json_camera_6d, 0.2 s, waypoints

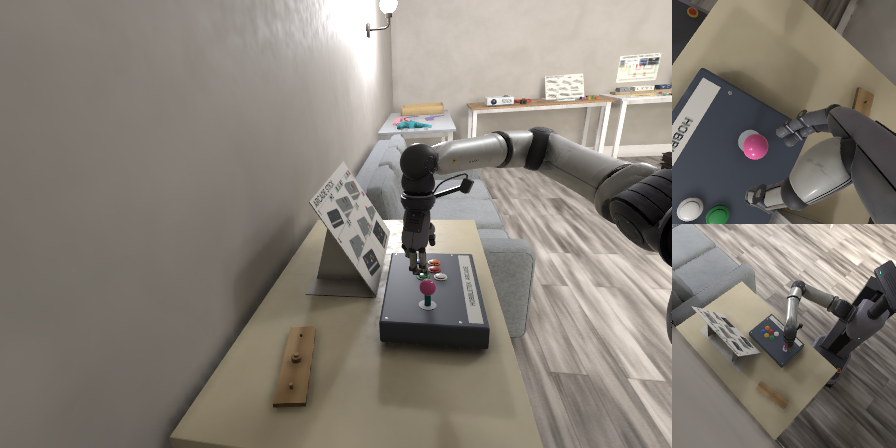R 189 66 792, 35 58 73, -40 80 -44, 57, tips 13 4 105, 20 74 106, 5 74 105, -8 34 55. Base. Camera 553, -9 -92 -37
{"arm": {"position": [0.189, 0.066, 0.792], "rotation": [0.845, 0.136, -0.517, -0.400, 0.802, -0.443], "gripper": 0.057, "thumb": [0.013, 0.004, 0.105], "index": [0.020, 0.074, 0.106], "middle": [0.005, 0.074, 0.105], "ring": [-0.008, 0.034, 0.055]}, "base": [0.000, 0.000, 0.000]}

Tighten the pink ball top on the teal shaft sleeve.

{"done": true}
